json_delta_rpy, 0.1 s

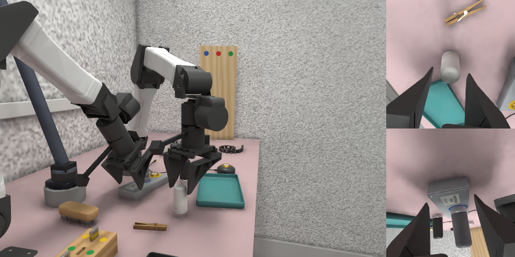R 157 55 40, 17 52 -84, -95 32 0, 75. L 318 -11 74, 0 1 -100, -86 50 0, 56. Camera 455 -573 317, -19 97 -18, 98 19 2

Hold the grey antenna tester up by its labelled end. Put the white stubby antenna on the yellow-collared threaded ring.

{"right": {"position": {"x": 0.3, "y": 1.3, "z": -6.3}}, "left": {"position": {"x": 0.8, "y": -1.0, "z": -2.7}}}
